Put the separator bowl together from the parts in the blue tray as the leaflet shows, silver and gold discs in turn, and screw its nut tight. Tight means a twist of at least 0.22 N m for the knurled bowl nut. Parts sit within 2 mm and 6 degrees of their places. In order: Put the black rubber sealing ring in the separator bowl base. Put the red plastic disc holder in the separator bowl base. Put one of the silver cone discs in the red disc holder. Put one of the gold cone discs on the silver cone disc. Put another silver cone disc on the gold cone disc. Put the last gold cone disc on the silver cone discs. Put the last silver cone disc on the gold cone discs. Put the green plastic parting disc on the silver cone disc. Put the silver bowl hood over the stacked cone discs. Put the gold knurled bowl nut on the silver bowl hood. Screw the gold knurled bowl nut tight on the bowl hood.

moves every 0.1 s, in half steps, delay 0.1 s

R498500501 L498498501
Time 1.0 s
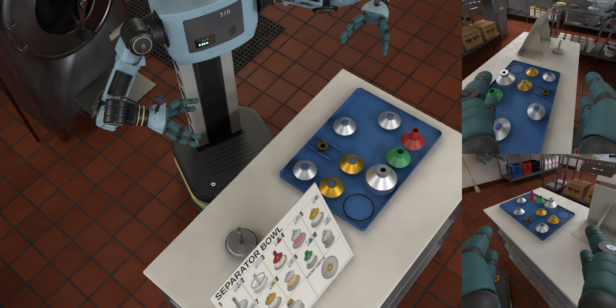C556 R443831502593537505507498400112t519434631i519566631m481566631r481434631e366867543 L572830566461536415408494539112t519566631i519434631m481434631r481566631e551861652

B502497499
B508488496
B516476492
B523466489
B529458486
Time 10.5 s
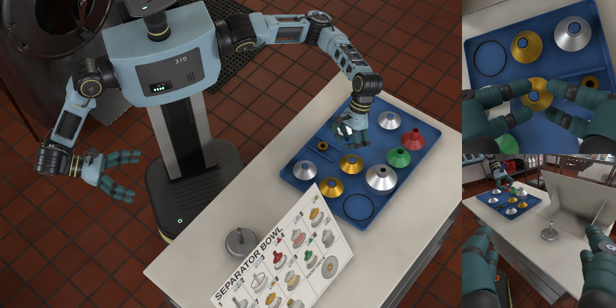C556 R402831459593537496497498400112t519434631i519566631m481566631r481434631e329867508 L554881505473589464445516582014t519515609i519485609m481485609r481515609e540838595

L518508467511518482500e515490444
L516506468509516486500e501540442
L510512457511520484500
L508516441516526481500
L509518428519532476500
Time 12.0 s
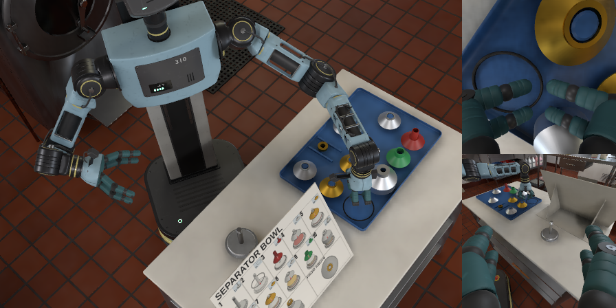C556 R402831459593537496497498400112t519434631i519566631m481566631r481434631e329867508 L561903477499600501493499600014t519515609i519485609m481485609r481515609e535846548

L500502503499500498500
hold
hold
L497508502
L496516501
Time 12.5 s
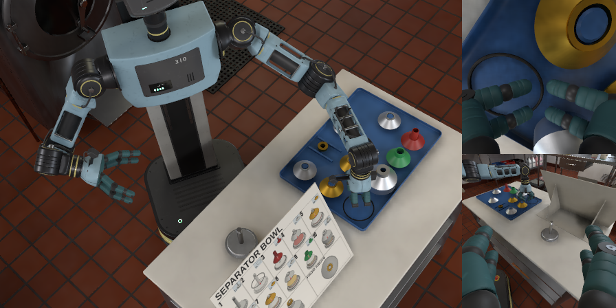C556 R402831459593537496497498400112t519434631i519566631m481566631r481434631e329867508 L561905477500600500493500600014t519515609i519485609m481485609r481515609e535847549

L496520501
L497520502
L498514501
hold
hold
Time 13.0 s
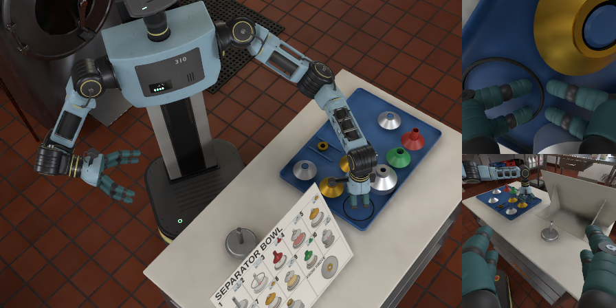C556 R402831459593537496497498400112t519434631i519566631m481566631r481434631e329867508 L561908477500600500493500600014t519515609i519485609m481485609r481515609e534848548

hold
Lt500495500i500505500m500505500r500495500
hold
hold
Lt500496501i500504501m500504501r500496501
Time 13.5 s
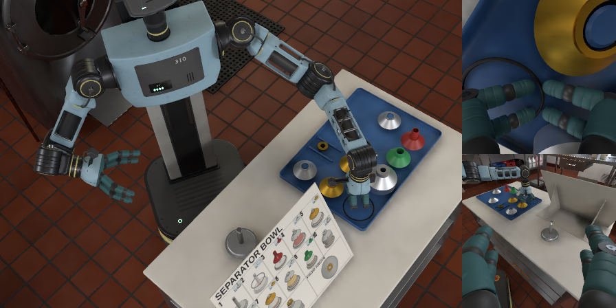C556 R402831459593537496497498400112t519434631i519566631m481566631r481434631e329867508 L561908477500600500493500600006t519511608i519489608m481489608r481511608e534848548

Lt500496501i500504501m500504501r500496501
Lt500496501i500504501m500504501r500496501
Lt500499500i500500501m500501500r500499500
Lt500499499i500502498m500501498r500499498
Lt500498498i500503497m500503497r500498497
hold
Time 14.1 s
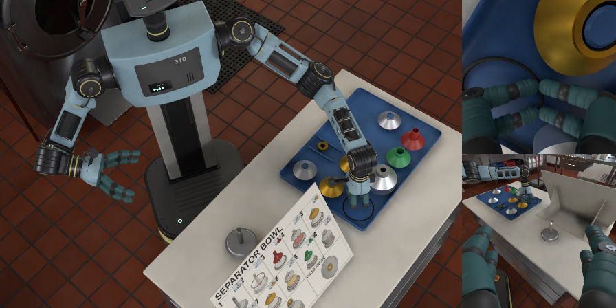C556 R402831459593537496497498400112t519434631i519566631m481566631r481434631e329867508 L561908477500600500493500600000t519507609i519492609m481493609r481507609e534848548

hold
L500498503r500498499
L500492503
L500486503
L498478501
L498472501
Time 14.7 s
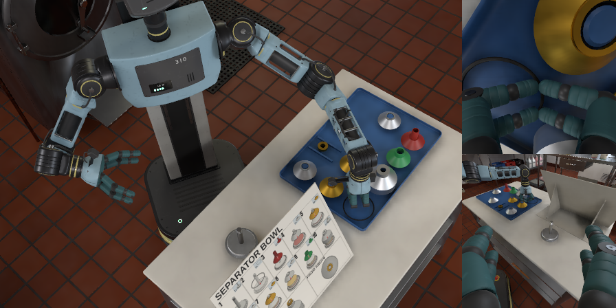C556 R402831459593537496497498400112t519434631i519566631m481566631r481434631e329867508 L561907477500600500493500600000t519507608i519492608m481493608r481507608e534848549

L498466501
L498460501
L500452503
L500448503
L500448503
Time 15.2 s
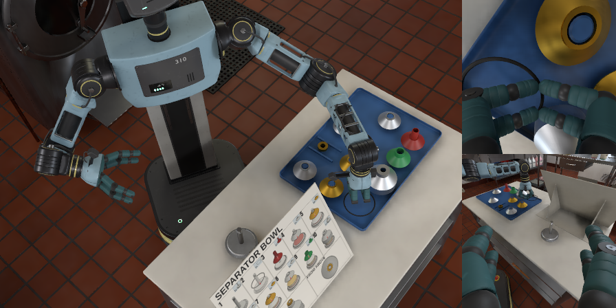C556 R402831459593537496497498400112t519434631i519566631m481566631r481434631e329867508 L561899477500600500493500600000t519507608i519492608m481493608r481507608e535846549

L498462501
hold
hold
hold
hold
hold
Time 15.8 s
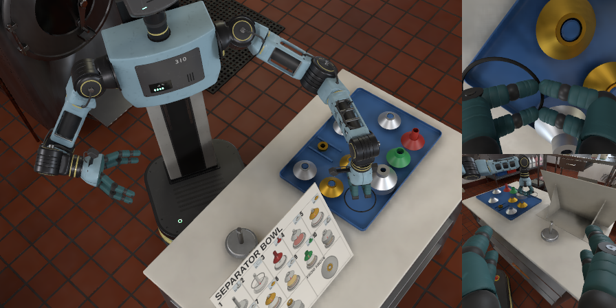C556 R402831459593537496497498400112t519434631i519566631m481566631r481434631e329867508 L561894477500600500493500600000t519507608i519492608m481493608r481507608e536844549

hold
L498496504
hold
Lm500502499r500499500
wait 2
L476496508497500500500
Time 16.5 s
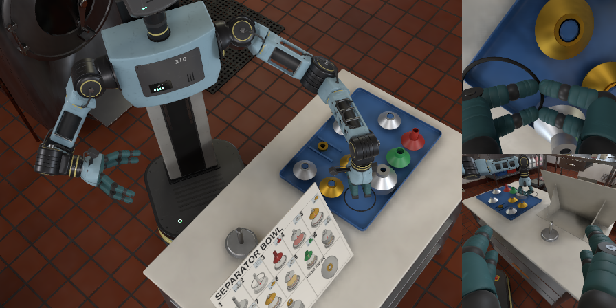C556 R402831459593537496497498400112t519434631i519566631m481566631r481434631e329867508 L561893477500600500493500600000t519507609i519492608m481493608r481507608e536844550

L451492514
L418488527494500499500
L391484534493500500500e514508562
L373482537493500500500
L366482538493500500500
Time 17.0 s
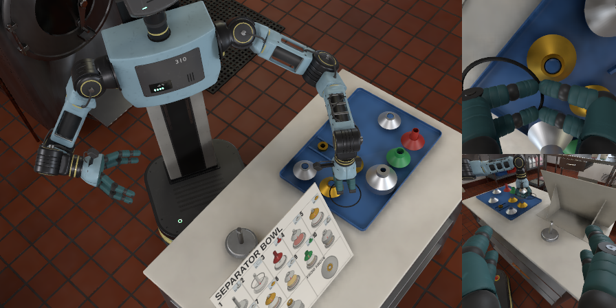C556 R402831459593537496497498400112t519434631i519566631m481566631r481434631e329867508 L547891481501600496493504600000t519507609i519492608m481493608r481507608e538845557

L362482533492500503500
L361482524492500503500
L361480511492500503500
L362478499491500502500
L364478482491500502500
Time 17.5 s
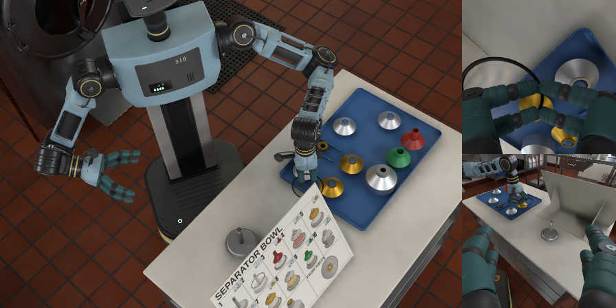C556 R402831459593537496497498400112t519434631i519566631m481566631r481434631e329867508 L520888486502600490493510599000t519507609i519492608m481493608r481507608e539848564

L368478467491500502500
L373478447491500502500
L382478433490500500500e453510400
L393478417490500500500e449496396
L403480407490500500500
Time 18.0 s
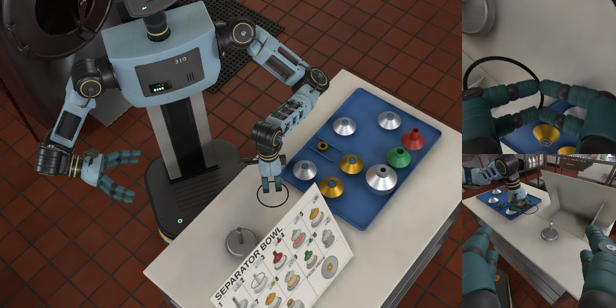C556 R402831459593537496497498400112t519434631i519566631m481566631r481434631e329867508 L493884476502599484493516598000t519507608i519492608m481493608r481507608e530854549

L409480401488502501500
L413484400488502501500
L424488412490500500500
L436494428490500500500
L452502446
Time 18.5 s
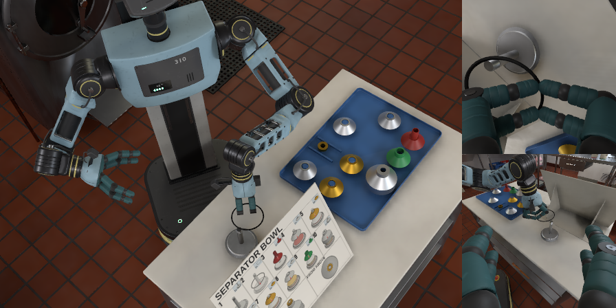C556 R402832459593537496497498400112t519434631i519566631m481566631r481434631e329867508 L475881456502598479493521597000t519507609i519492608m481493608r481507608e517852529

L467506462
L482508479
hold
Lt500499498i500502498m500501499r500500501
hold
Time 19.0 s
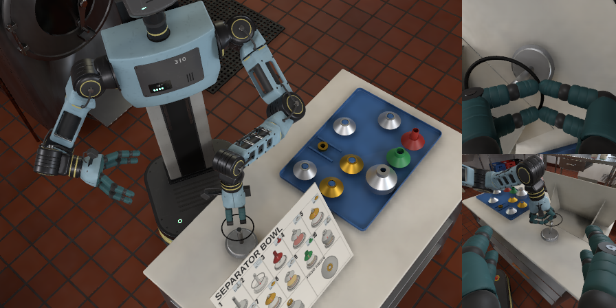C556 R402832459593537496497498400112t519434631i519566631m481566631r481434631e329867508 L469882450502597476493524597000t519507609i519492608m481493608r481507608e510851523

Lt500499499i500502499r500499499
hold
hold
hold
L504498502
